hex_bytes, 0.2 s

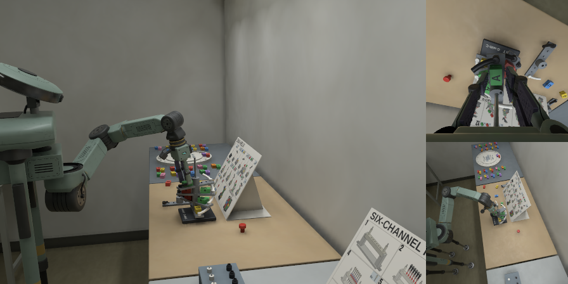R -118 453 1483, 18 98 10, -50 0 87, 35. Base. Camera 1478, 0 20 98, 100 2 0

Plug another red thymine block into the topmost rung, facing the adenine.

7F883C6D47C18006CBB48800800800
